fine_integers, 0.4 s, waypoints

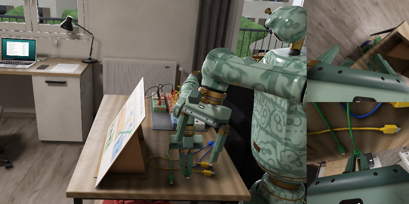R 479 175 42, -2 51 -86, -100 -3 1, 14. L 503 344 237, 20 15 -97, 57 -82 -1, 110. Base. Camera 662 932 582, -7 -93 -36, -100 5 6
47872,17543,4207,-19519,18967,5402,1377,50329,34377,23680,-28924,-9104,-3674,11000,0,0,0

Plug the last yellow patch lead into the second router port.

42635,17012,5129,-23640,14694,6615,0,50329,34394,23670,-28926,-9105,-3673,11000,3,-8,1
